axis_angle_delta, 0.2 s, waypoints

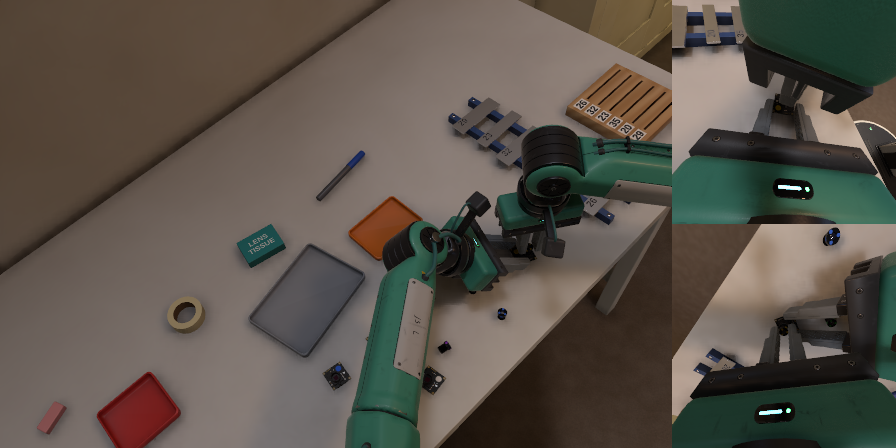R 629 -259 39, 2 -2 -100, 51 86 -1, 13. L 639 -240 17, -27 -77 -58, -95 32 1, 31. Camera 360 204 870, 51 -26 -82, -62 -77 -13

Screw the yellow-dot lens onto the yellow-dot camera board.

right position: 0.0 0.0 0.1; rotation: 0.00 0.02 1.00 23.5; gripper: 1.7
left position: 0.0 0.0 0.0; rotation: 0.82 -0.30 0.49 0.1; gripper: 2.3
